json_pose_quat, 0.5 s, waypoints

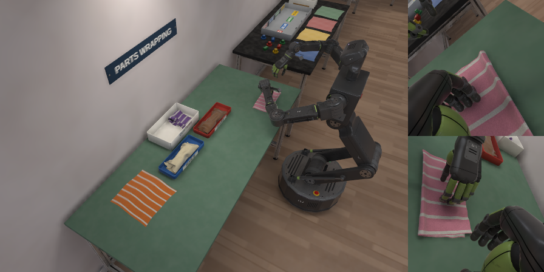R 494 -170 112, 1 0 -100, 51 86 1, 42, tips 15 18 124, 21 75 125, 4 75 125, -13 76 122, -28 78 109. L 490 16 19, -1 -1 -100, -4 100 -1, 52, tips 15 -13 125, 21 -80 126, 4 -81 125, -13 -80 122, -28 -83 109. Base. Camera -4 1684 1407, 37 -58 -73, -85 -53 -1
{"right": {"position": [0.494, -0.170, 0.112], "rotation": [0.003, 0.262, 0.965, 0.002], "gripper": 0.042, "thumb": [0.015, 0.018, 0.124], "index": [0.021, 0.075, 0.125], "middle": [0.004, 0.075, 0.125], "ring": [-0.013, 0.076, 0.122], "little": [-0.028, 0.078, 0.109]}, "left": {"position": [0.490, 0.016, 0.019], "rotation": [0.004, 0.021, -1.000, 0.003], "gripper": 0.052, "thumb": [0.015, -0.013, 0.125], "index": [0.021, -0.080, 0.126], "middle": [0.004, -0.081, 0.125], "ring": [-0.013, -0.080, 0.122], "little": [-0.028, -0.083, 0.109]}, "base": [0.000, 0.000, 0.000]}

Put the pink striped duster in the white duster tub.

{"right": {"index": [0.021, 0.076, 0.125], "middle": [0.004, 0.076, 0.126], "ring": [-0.013, 0.076, 0.121]}, "left": {"position": [0.490, 0.016, 0.011], "ring": [-0.012, -0.081, 0.122]}}
